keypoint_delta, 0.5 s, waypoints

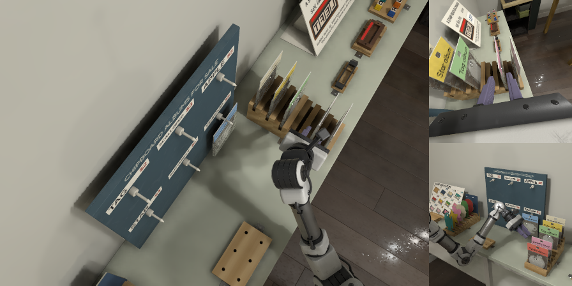R 264 978 417, 45 58 68, 84 0 -55, 26. Base. Camera 1162, 0 93 37, 100 0 0

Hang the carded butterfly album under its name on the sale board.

R509512514496499502503499497 B500500500
